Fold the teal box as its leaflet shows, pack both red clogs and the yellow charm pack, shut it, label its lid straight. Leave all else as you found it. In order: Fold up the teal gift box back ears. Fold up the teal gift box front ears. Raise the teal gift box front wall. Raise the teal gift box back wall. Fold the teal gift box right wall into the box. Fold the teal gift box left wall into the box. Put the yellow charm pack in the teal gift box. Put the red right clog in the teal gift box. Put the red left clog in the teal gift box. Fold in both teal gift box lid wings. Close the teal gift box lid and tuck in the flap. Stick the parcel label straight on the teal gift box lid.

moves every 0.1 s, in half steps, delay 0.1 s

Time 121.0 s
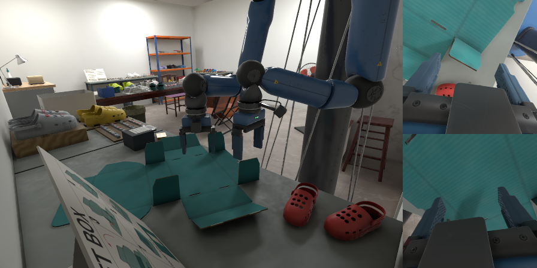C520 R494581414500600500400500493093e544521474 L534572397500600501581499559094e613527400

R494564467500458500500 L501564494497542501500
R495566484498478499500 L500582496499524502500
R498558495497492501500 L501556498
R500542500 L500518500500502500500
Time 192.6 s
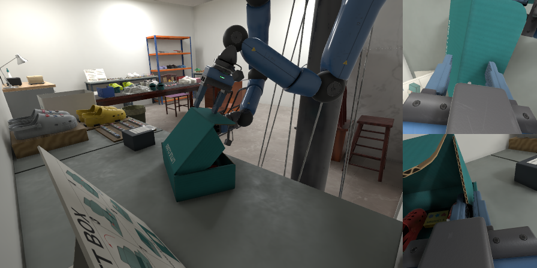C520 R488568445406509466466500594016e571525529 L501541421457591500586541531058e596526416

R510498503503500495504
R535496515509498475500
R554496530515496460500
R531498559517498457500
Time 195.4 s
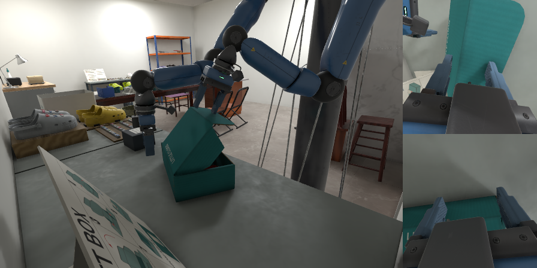C520 R450575418495600498466500594086e514504469 L501541421457591499586541531058e596526416

hold
hold
hold
R523520479501500498508
R544536463
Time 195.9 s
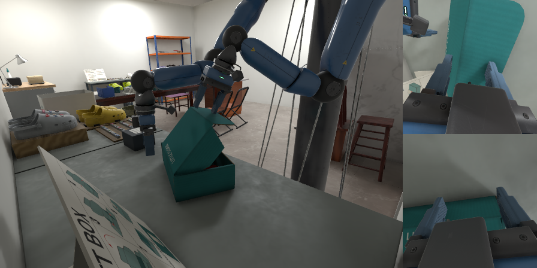C520 R452577417496600499466500594086e515504468 L501541421457590499586541531058e596526416

R532524472501500498500
R510506490
hold
hold
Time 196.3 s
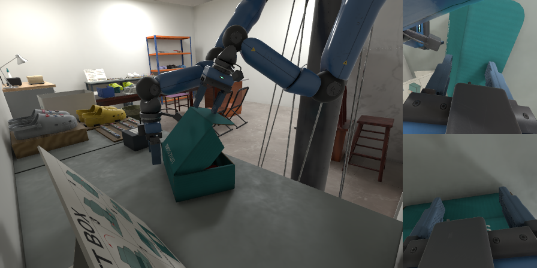C520 R457580413497600499466500594094e516503466 L501541421457590500586541531058e596526416

hold
hold
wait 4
R502498501
hold
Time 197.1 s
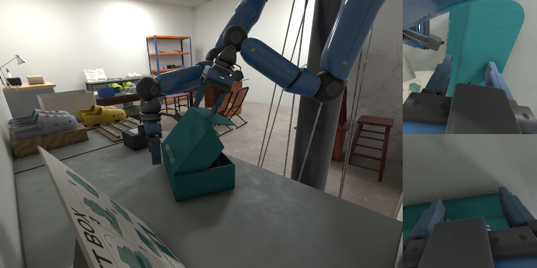C520 R456580413497600499466500594094e516504466 L501541421457590500586541531058e596526416

hold
hold
R510500503500502500500 L498500499
R521498507500504500500 L498502496500502500500
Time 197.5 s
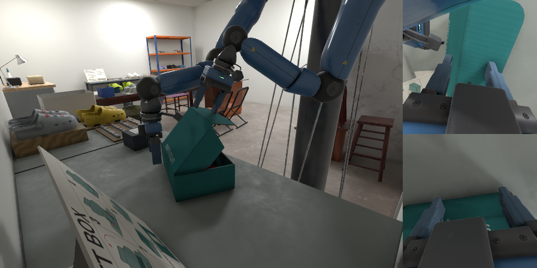C520 R457580413497600499467500594094e517504467 L501541421457591500586541531058e596526416

R523500508 L497504494
R516500504500502500500 L497506494498502499500
R508500502 L501518498491498492500
L504534500486494485500
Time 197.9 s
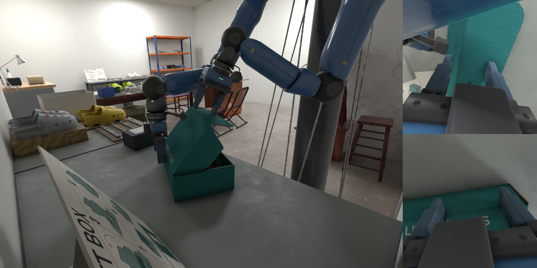C520 R461580415496600499469500595094e520508469 L501543420460592497587539529058e595526416

L502546501487494486500
L497552501492496491500
L492552498496498495500
L489550496498498499504
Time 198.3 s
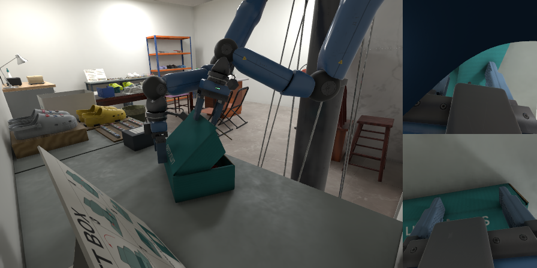C520 R461580415497600499469500595094e520508469 L500554420468594489589534530058e594525417

L491552495
L497554498499500502513
L500554500
L502550501
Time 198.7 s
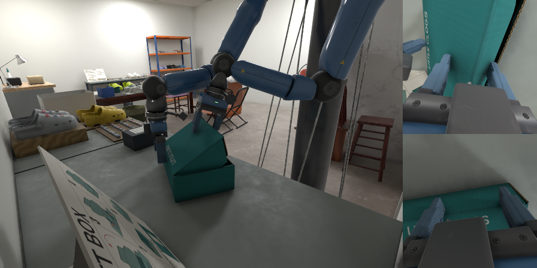C520 R461580414496600499469500595094e520508469 L499566420468594489589534530072e596526417

L500532500
hold
hold
hold
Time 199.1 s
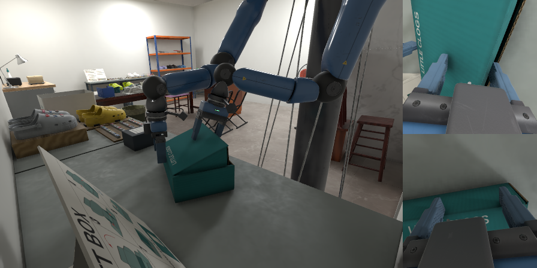C520 R461580414496600499469500595094e520508469 L500569420467594488589535530072e597526417

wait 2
L515504502501500498523
R501494503500500500492 L529510505
R489462507497500505500 L529532505
R479430518495498513472 L522554506
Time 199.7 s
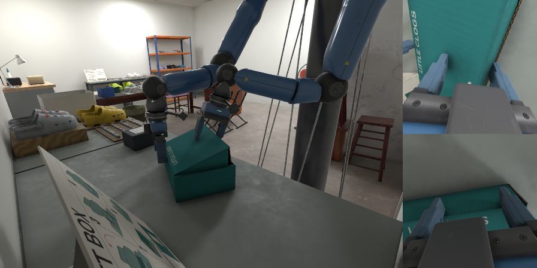C520 R460578415496600499469500595094e521509470 L503571420467594489589535530075e602527416

R481430542492498523500 L513552505
R489448565490500529473 L504538500
R481462579490502534500 L496512486
R463470585489500535495 L486490472
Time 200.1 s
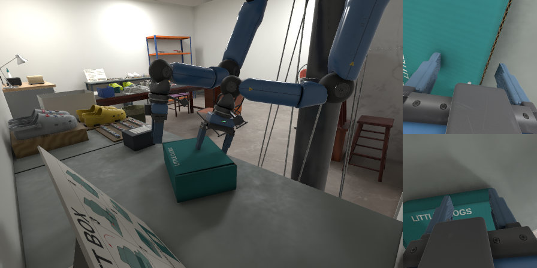C520 R457565425477597492468500595056e532519483 L505581420467594489589534529094e603527416

R447480585488500537500 L467484470
R436488585488500537500 L449492473
R428490583496502535500 L440496475
R421490579504506534500 L438498479
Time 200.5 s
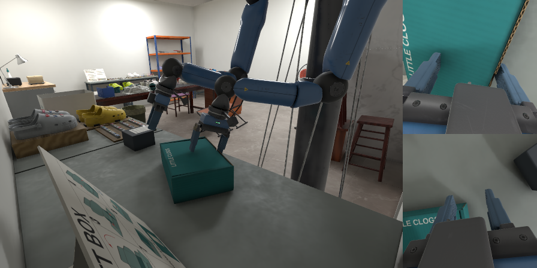C520 R445560445452586484468500595051e540524495 L497579414468594489589534530094e594525416

R418488576509506537500 L437498478
R422486573513504537497 L442494481
R429484573515504534500 L473472494
R435482574518504533500 L508444509501498503494
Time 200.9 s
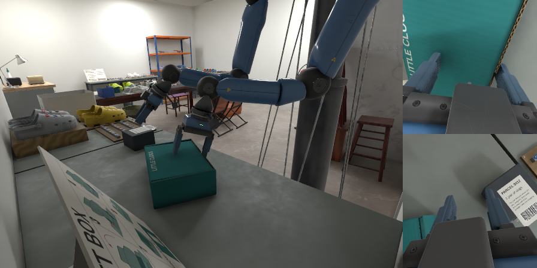C520 R427557461430571492474485595050e540525499 L484577410468594489589534530094e583522415

R443478573520502534500 L520432509506494501500
R448476572520500534500 L515436497513488498485
R453476567522498531500 L506456473521482496500
R456478565523498529500 L497482452525478496484
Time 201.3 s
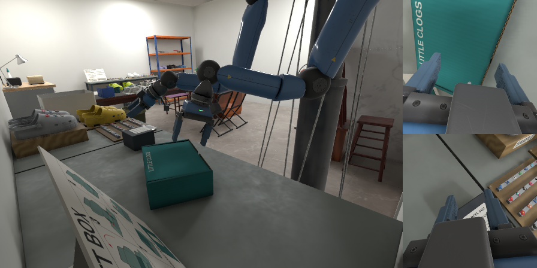C520 R415552478415552502481465592048e540525501 L487564410469595493587531538080e584522414

R463476562523496529497 L494494441528476495500
R470476557525494528500 L494494441528476495491
R477476553526494526500 L496492442527476497500
R481478549527492525500 L496492442527476497489
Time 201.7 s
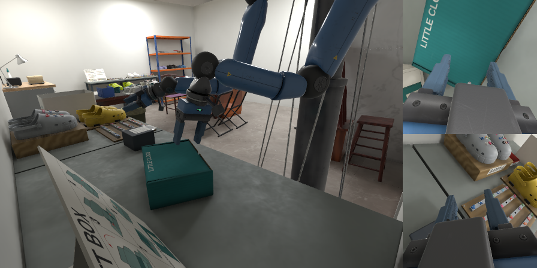C520 R407548491405532506487445583048e541525504 L486562398472596508579518559061e579520407

R486480545527490522500 L492492445525474496500
R491484541527488522500 L487494449521472496488
R494488536528488520500 L483500453515470497500
R498492531529486518497 L479502460509466496488
